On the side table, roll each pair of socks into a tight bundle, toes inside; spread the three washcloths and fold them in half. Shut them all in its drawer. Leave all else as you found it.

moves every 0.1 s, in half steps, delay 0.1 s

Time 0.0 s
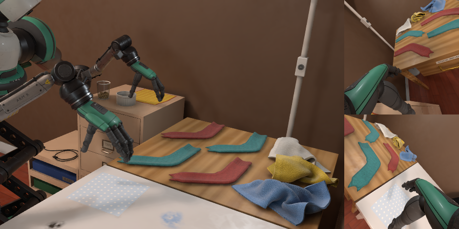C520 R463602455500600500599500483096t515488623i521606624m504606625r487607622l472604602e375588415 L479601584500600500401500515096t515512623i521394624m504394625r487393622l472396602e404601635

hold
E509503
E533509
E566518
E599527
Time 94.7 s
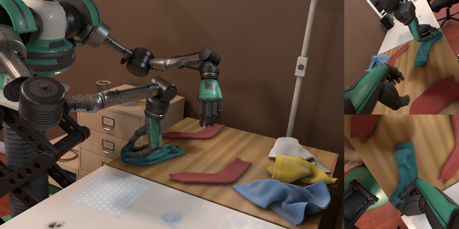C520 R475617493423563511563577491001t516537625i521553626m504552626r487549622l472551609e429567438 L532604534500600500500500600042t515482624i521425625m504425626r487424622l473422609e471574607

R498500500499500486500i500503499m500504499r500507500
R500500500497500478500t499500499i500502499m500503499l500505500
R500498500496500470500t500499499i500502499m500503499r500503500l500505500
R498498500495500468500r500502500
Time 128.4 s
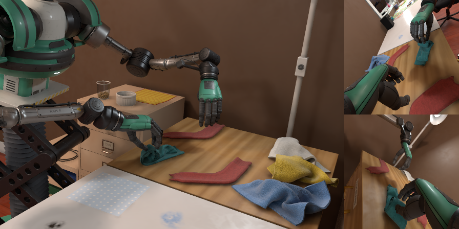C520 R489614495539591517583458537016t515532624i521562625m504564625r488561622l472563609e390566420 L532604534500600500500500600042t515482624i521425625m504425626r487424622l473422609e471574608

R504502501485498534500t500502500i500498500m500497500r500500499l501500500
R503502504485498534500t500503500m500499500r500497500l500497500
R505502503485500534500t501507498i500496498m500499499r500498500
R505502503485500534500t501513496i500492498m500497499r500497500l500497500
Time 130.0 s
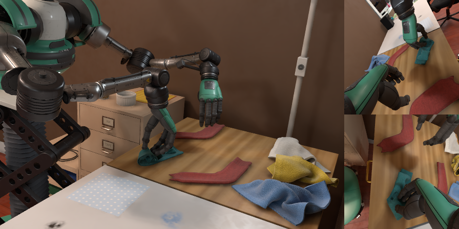C520 R490615495457588481580547536016t515531625i521562626m504562625r488563621l473565609e431561436 L532604534500600500500500600042t515482624i521425625m504425626r487424622l473422609e471574607

hold
R500498498496500509500t500498500i500502500m500502500r500502500l500502500
R500498498491500516500t500497500i500503500m500503500r500503500
R498498498497500505500t500496500i500504500m500504500r500504500l500504500
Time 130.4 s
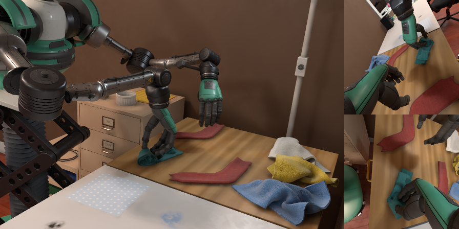C520 R489615494452585478577553535019t515530624i521564626m504564625r488564622l473567609e433560438 L532604534500600500500500600042t515482624i521425625m504425626r487424622l473422609e471574608

R493500497507500486500i500502500l500502500
R489500494512500477500t500496500i500504500m500504500r500504500l500504500
R489500494511500475500t500498500i500502500m500502500r500502500l500502500
R489500496511500475500t500496500i500505500m500504500r500504500l500504500
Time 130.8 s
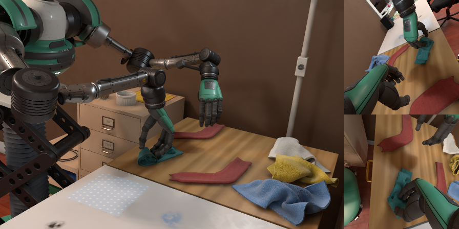C520 R488615493464592483584540538027t515526624i521568625m504568625r488569622l472570609e426561432 L532604534500600500500500600042t515482624i521425625m504425626r487424622l473422609e471574607

R489502496512500477500t500498500i500503500m500502500r500502500
R489502496512500477500t500495500i500505500m500505500r500505500l500505500
R489502496512500477500t500497500i500502500m500502500r500502500l500502500
R489502496512500477500t500495500i500504500m500505500r500505500l500504500
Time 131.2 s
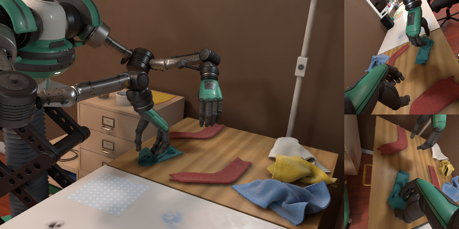C520 R487616493481598491589521540036t515522624i521572625m504572625r487573622l472575609e416562426 L532604534500600500500500600042t515482624i521425625m504425626r487424622l473422609e471574608

R489502496511500475500t500498500i500502500m500502500r500502500l500502500
R491506496513500475500t500497500i500503500m500503500r500503500l500503500
R493508497513500475500t500498500i500502500m500502500l500502500
R493508497513500473500t500497500i500502500m500502500r500502500l500502500
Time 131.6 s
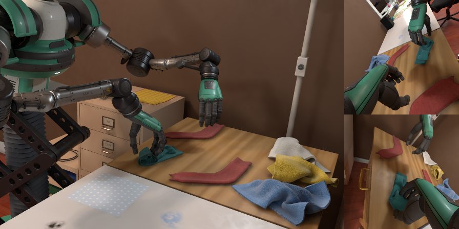C520 R486616492497600499591503541041t515519624i521575625m504575625r487576622l472577609e408562422 L532604534500600500500500600042t515482624i521425625m504425626r487424622l473422609e471574607

R493508497513500473500i500502500m500502500r500502500l500502500
R493508497513500473500
R493508497513500473500t500498500i500502500m500502500r500502500l500502500
R494510499515502472500r500501500
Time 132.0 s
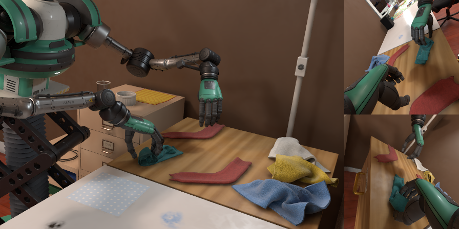C520 R485618492518598507590481540046t515517624i521577625m504577625r487578622l472580609e397562419 L532604534500600500500500600042t515482624i521425625m504425626r487424622l473422609e471574607

R494510499513500473500t500501500i500499500m501500500r500498500l500498500
R496506501508500480500t500506500i500497500m500498500r500493500l500494500
R500504500506500489500t501511499i500494499m500497500r500494500l500494500
R506506501504500491500t501514498i500493499m500496499
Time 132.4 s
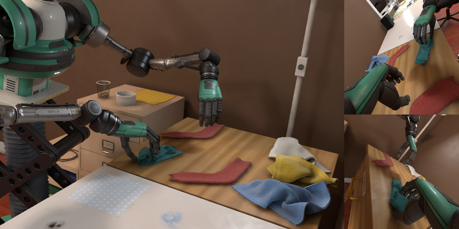C520 R485619492534593515585462538040t515521624i521575625m504576625r487573622l472575609e388565419 L532604534501600500500500600042t515482624i521425625m504425626r487424622l473422609e471574607

R508504500502500491500t501513498i500493499m500495499r500497500l500497500
R505500503505500493500t501509498i500494499m500495499r500496500l500496500
R505500503505500493500t500506499i500494499m500496500r500496500l500496500e496506503
R505500503504500491500t500505499m500496500r500496500l500496500
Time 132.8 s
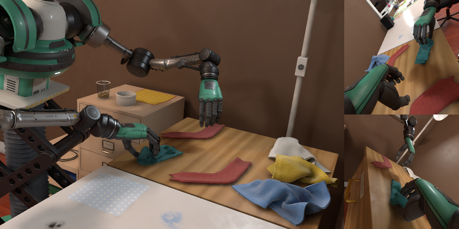C520 R486619493539590518582457537022t516533622i521568624m504571624r487570622l472572609e387566420 L532604534500600500500500600042t515482624i521425625m504425626r487424622l473422609e471574607

R505500503503502493500i500496500m500497500r500497500l500497500
R504500501500502500500t500504499i500496500m500497500r500497500l500497500
R506498501497500505500t500504499i500496500m500497500r500497500l500497500
R507498503496500509500t501504499i500496499m500497500r500497500l501497500
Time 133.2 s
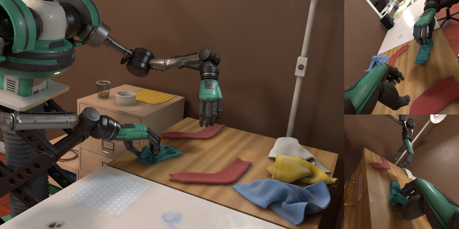C520 R488619493541589518582455536014t515536621i521564624m504567624r487565622l472567609e387567420 L532604534500600500500500600042t515482624i521425625m504425626r487424622l473422609e471574608

R505498503494500511500t501504499i500496499m500497499r500497500l501497500
R502496502496500509500t501505499i500496499
R502496502496500509500m500498500r500498500
Rm500498500l500499500
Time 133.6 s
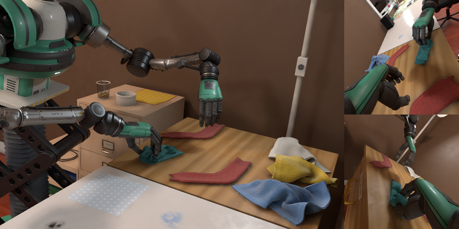C520 R488619494534593515585463538012t516538622i521563624m504565624r487562622l473564609e392565420 L532604534500600500500500600042t515482624i521425625m504425626r487424622l473422609e471574607

Rt500503499l500499500
Rt500501500i500498500r500498500l500498500
Rt500498501i500499500m500499500
R502500500498500502500t500496502i500500501m500500501
R505498503494498509500t500496501
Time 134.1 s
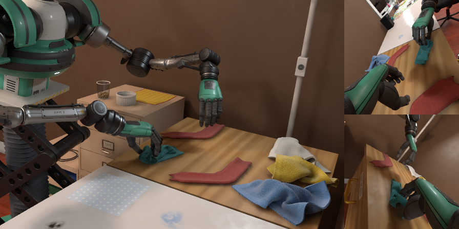C520 R488619494533593514585464538014t515535623i521563625m504565625r487561622l473562609e392565420 L532604534500600500500500600042t515482624i521425625m504425626r487424622l473422609e471574607

R509496506488494519500
R509496506485494524500t500498500i500501500r500501500l500501500
R510496508483494526500t500498501r500504500l500504500
R510496508483494526500t500497501i500502500r500505500l500505500
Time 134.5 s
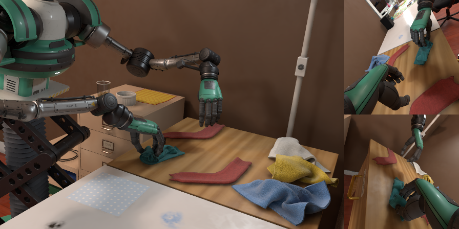C520 R489619494519598507588480543018t515531624i521564625m504565625r487561622l473563609e399563420 L532604534500600500500500600042t515482624i521425625m504425626r487424622l473422609e471574608

R510494508485494524500l500504500
R508496509485494524500t500498500e555488517
R508496509485494526500t500499500
R509496506483494526500
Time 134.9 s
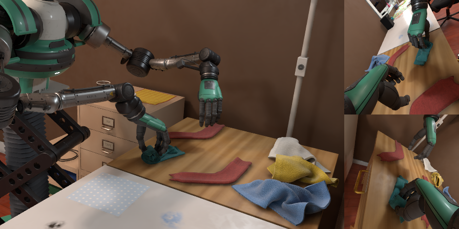C520 R491618496501600496588501548022t515528624i521565625m504565625r487565622l473567609e411561423 L532604534501600500500500600042t515482624i521425625m504425626r487424622l473422609e471574607

R509496506483494524500t500501500
R510496508485494524500
R508498509485494524500
R510498508485494524500
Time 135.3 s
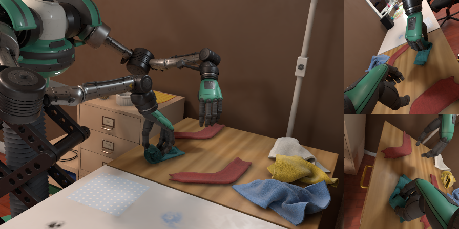C520 R492618497480596483582526551022t515528624i521565625m504565625r487565622l473567609e425560431 L532604534500600500500500600042t515482624i521425625m504425626r487424622l473422609e471574607

R510496508483494524500t500501500r500499500l500499500
R510496508483494524500i500499500
R510498508485494524500
R508498509485496524500
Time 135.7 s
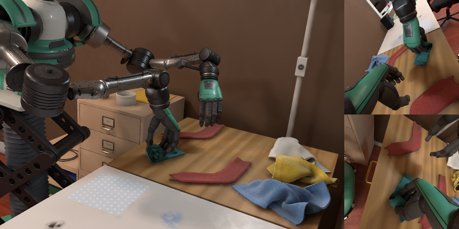C520 R493617499464589470573546550021t515529625i521565625m504565625r487565622l473567609e435558440 L532604534500600500500500600042t515482624i521425625m504425626r487424622l473422609e471574607

R508498507483496524500r500501500
R509498506485494524500l500501500
R508500509485494524500m500499500r500500499l500500499
R508500509485494524500r500499500
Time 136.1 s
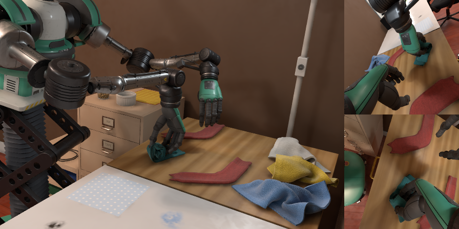C520 R494616499452578461562562547021t515529625i521565625m504565625r487565622l473567609e442557448 L532604534500600500500500600042t515482624i521425625m504425626r487424622l473422609e471574607

R508498507484494522500
R505498505491496514500l500500501
hold
hold
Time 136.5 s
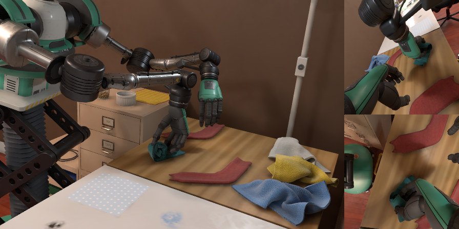C520 R495616501443567453551574544021t515529625i521564625m504564625r487564622l472567609e448556459 L532604534500600500500500600042t515482624i521425625m504425626r487424622l473422609e471574607

R498498498
hold
hold
R500500500
hold
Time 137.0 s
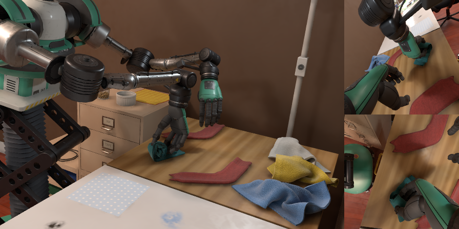C520 R495616500444568453552574544021t515529625i521564625m504564625r487564622l473567610e448556458 L532604534500600500500500600042t515482624i521425625m504425626r487424622l473422609e471574607

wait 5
R500498502502500498500m500501500r500501500l500501500
R502498502505500493500t500499500i500501500m500502500r500502500l500502500
R502498502506500491500
R500496502509500492500t500498500i500502500m500502500r500502500l500502500
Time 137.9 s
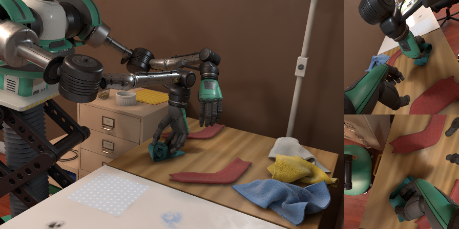C520 R496616501447571454555570546022t515528625i521565625m504566625r487566622l473568610e447556456 L532604534500600500500500600042t515482624i521425625m504425626r487424622l473422609e471574607

R502496502509500492500
R503498504509500492500i500502500m500501500r500502500l500502500
R501498504507500492500t500499500i500501500m500501500
R500498502507500492500t500498500i500502500m500502500r500502500l500502500e492496483
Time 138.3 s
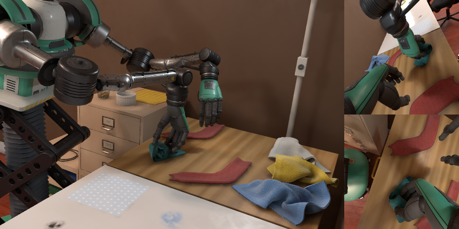C520 R496616501450576458558565549025t515527625i521567625m504567625r487568622l472570610e446556454 L532604534500600500500500600042t515482624i521425625m504425626r487424622l473422609e471574607

R500498502508500490500
R502500502510500488500t500498500i500502500m500502500r500502500l500502500
R503500504512500487500
R502498502512500487500t500498500i500502500m500502500r500502500l500502500
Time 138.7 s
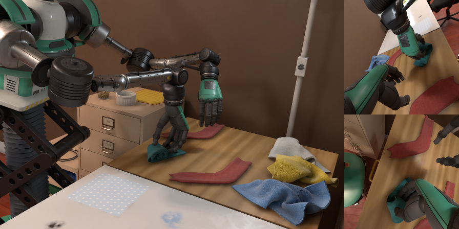C520 R497616502458583464564555554030t515525625i521569625m504569625r487570622l472572610e443556448 L532604534500600500500500600042t515482624i521425625m504425626r487424622l473422609e471574607

R500498502510500488500
R500498502510500488500t500498500i500502500m500502500r500502500l500502500
R500500502510500488500t500498500
R502500502512500487500t500498500i500502500m500502500r500502500l500502500
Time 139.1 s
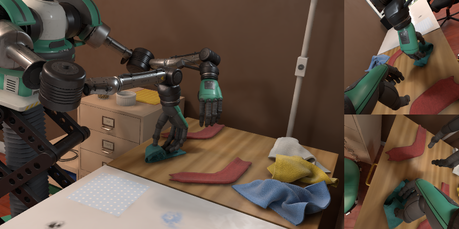C520 R498616503465589470568546557033t515523625i521571625m504571625r487572622l472574610e440557445 L532604534500600500500500600042t515482624i521425625m504425626r487424622l473422609e471574607

R502500502512500489500t500498500
R500498502510500490500t500498500i500502500m500502500r500502500l500502500
R500500502510500488500t500498500
R500500502510500488500
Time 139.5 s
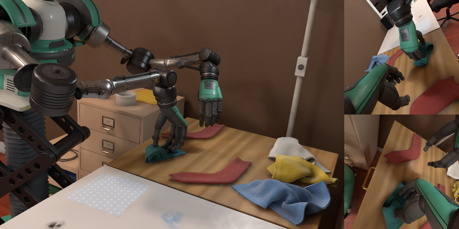C520 R499616503473593477572536560038t515521625i521573625m504573625r487574622l472576610e436559441 L532604534500600500500500600042t515482624i521425625m504425626r487424622l473422609e471574607

R500500502507500492500
hold
R500498500
hold
hold
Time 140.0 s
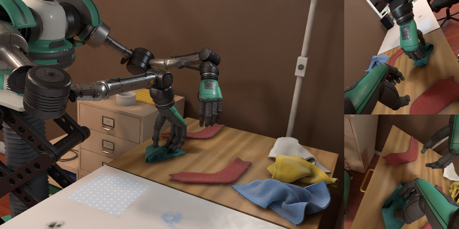C520 R499616504477595480573530561039t515520625i521574625m504574625r487574622l472576610e434560438 L532604534500600500500500600042t515482624i521425625m504425626r487424622l473422609e471574607

hold
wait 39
R498498498505500495500t500502500i500499500r500497500l500498500
R495496495510500490500t501506499i500497499m500498499r500494500l500494500
R494496493510500488500t500503500i500498500m500498500r500497500l500500499
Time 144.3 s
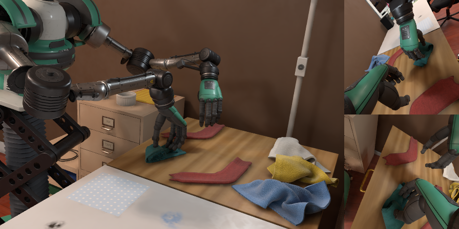C520 R499616504480596483574527562038t515521625i521573625m504574625r487573622l472575610e431560436 L532604534500600500500500600042t515482624i521425625m504425626r487424622l473422609e471574607

R494496493510500488500t500502500m500499500r500496500l500496500
R495496495512500489500t500505499i500498500m500499500l500497500
R495496495512500489500t500504500i500496500m500496500r500496500l500495500
R495496495510500488500t500504500i500495500m500495500l500496500
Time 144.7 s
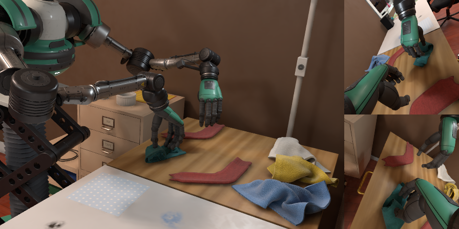C520 R498615502487599489576517563032t515524624i521571625m504572625r487568622l472571609e427561433 L532604534500600500500500600042t515482624i521425625m504425626r487424622l473422609e471574607

R494496493508500490500i500496500r500497500l500497500
R497498495498500502500t500503500i500495500m500495500
R498500498487500515500t500501500i500499500m500499500r500497500l500497500
R500502502482500520500t500506498i500497499m500498499r500496500l500496500
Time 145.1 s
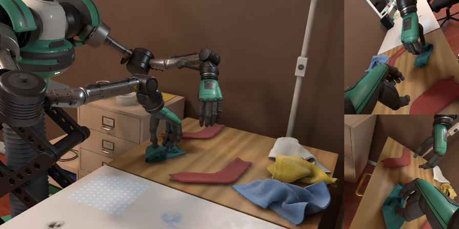C520 R497614501490599492576512564021t515529624i521565625m504566625r487565622l472567609e425561431 L532604534501600500500500600042t515482624i521425625m504425626r487424622l473422609e471574607

R502502502482500520500t500503500i500496500m500496500r500497500
R500502500482500520500t500501500i500499500m500499500r500497500l501497500e541484530
R500502498482500520500t500504500i500498500m500499500
R500500498487500515500t500498500i500501500r500503500l500503500
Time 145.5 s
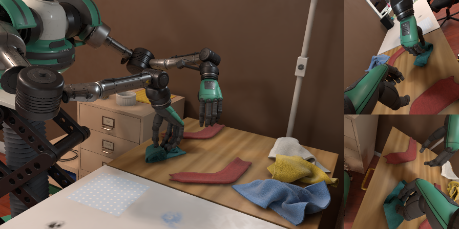C520 R497615501477595481573530561016t515532624i521562625m504563625r487561622l472563609e431559436 L532604534500600500500500600042t515482624i521425625m504425626r487424622l473422609e471574607

R499498496491500508500t500495500i500504500m500502500r500506500l500507500
R499496494495500505500t500494501l500506500
R499496494497500505500t500496501m500503501r500504500l500504500
R499496496497500505500t500496500i500503500m500504500r500504500l500503500
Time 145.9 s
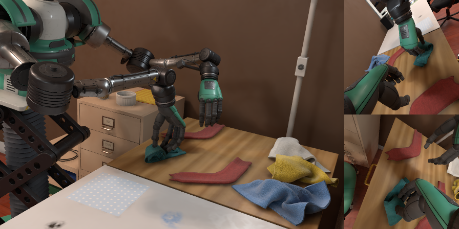C520 R497615500469592474570540559022t515529624i521565625m504565625r487565622l473568609e435558439 L532604534500600500500500600042t515482624i521425625m504425626r487424622l473422609e471573607

R499496496495500505500t500497500m500503500l500503500
R499496494495500505500t500496500i500505500m500504500r500504500l500504500
R499496494496500503500i500503500
R497498495502500498500t500495500i500505500m500505500r500505500l500505500
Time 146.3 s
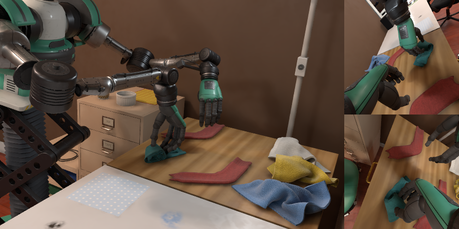C520 R496614499466589471568545558029t515525624i521569625m504569625r487570622l472571609e437557440 L532604534500600500500500600042t515482624i521425625m504425626r487424622l473422609e471573607

R493500495509500492500t500497500i500502500m500502500r500502500l500502500
R491502494512500487500t500494500i500505500m500505500r500505500l500505500
R492502491512500487500t500498500i500502500m500502500r500502500l500502500
R492502493510500488500t500494500i500506500m500506500r500506500l500506500
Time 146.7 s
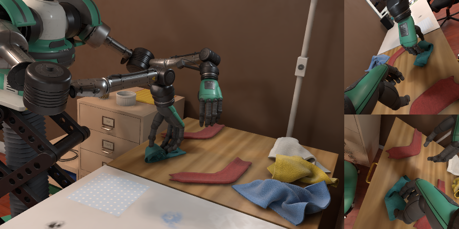C520 R495614498472593476571537560040t515519624i521574625m504574625r487575622l472577610e431558435 L532604534500600500500500600042t515482624i521425625m504425626r487424622l473422609e471573607

R491502494510500488500t500498500i500502500m500502500r500502500l500502500
R491502494512500487500t500493500i500506500m500506500r500506500l500506500
R492502493512500487500t500498500i500502500m500502500r500502500l500502500
R491502494510500488500t500493500i500507500m500507500r500507500l500506500
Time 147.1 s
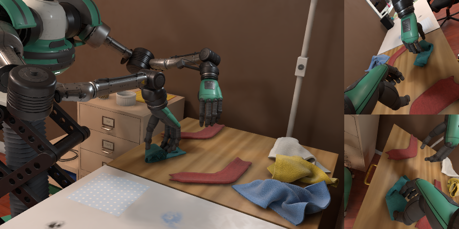C520 R494615496481597483574525562051t515514624i521579625m504580625r487580622l472582610e425559430 L532604534500600500500500600042t515482624i521425625m504425626r487424622l473422609e471573607

R491502494510500490500
R495500497507500494500
hold
hold
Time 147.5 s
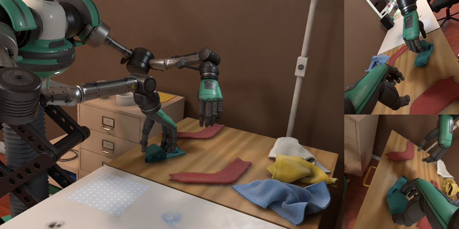C520 R493615496487599489575517563061t515509624i521585625m504585625r487586622l472587610e421560428 L532604534500600500500500600042t515482624i521425625m504425626r487424622l473422609e471573607

hold
hold
R495500497505500495500t500497500i500503500m500503500r500503500l501502500
R492502493508500488500t500498500i500502500m500502500r500502500
R490504492510500488500t500495500i500505500m500505500r500505499l500505499
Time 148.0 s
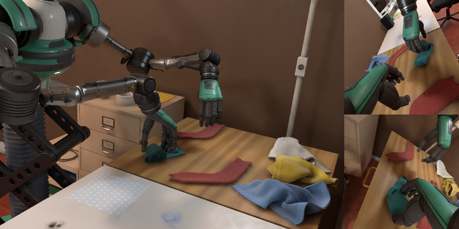C520 R493615496488599490576515564063t515508624i521586625m504586625r487586622l472588610e420560427 L532604534500600500500500600042t515482624i521425625m504425626r487424622l473422609e471573607

R491502494512500487500t500498500i500502500m500502500r500502499l500502499
R493504495513500485500t500497500i500503500m500503500r500503500l500503499
R495506497513500485500t500498500m500502500
R495508497513500485500t500498500i500502500r500502500
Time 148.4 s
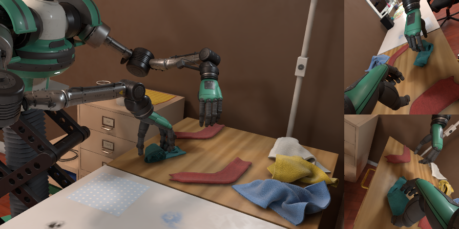C520 R492616494498600498577502564070t515504624i521589625m504590625r487590621l473589609e412560423 L532604534500600500500500600042t515482624i521425625m504425626r487424622l473422609e471573607

R497508496513500485500t500498500m500502500l500503499
R497508496513500485500
R496508499513500485500t500498500i500502500r500501500
R496508499513500485500
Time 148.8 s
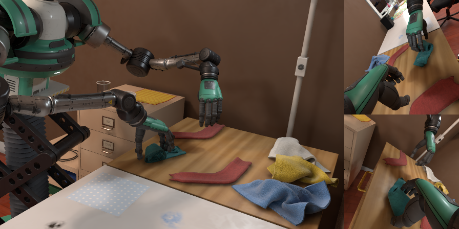C520 R491618494510599508576488564074t515502624i522591625m504592625r487592621l473594607e405561421 L532604534500600500500500600042t515482624i521425625m504425626r487424622l473422609e471573607

R497508496513500485500t500502500i499498500m500498500r500498500l500498501
R500504500510500490500t501505500i499496500m500499500r500493500l500494502
R500504502505500495500t501510501i500493501m500498500
R505506505504500497500t501515501i500492501m500496500r500495500l500495501
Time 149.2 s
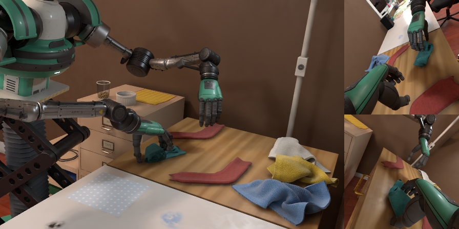C520 R491619494520597517574474562073t515503624i521589625m504591625r487588621l473590609e400562420 L532604534501600500500500600042t515482624i521425625m504425626r487424622l473422609e471573607

R505506505504500497500t501511500i500494500r500497500l500497500
R505506505503500495500t500511499i500495499m500496499r500497500l500497500
R505504505t500511498i500493499m500494499r500495500l500495500
R505504505504500497500t500511498i500492499m500492499r500493500l500493500
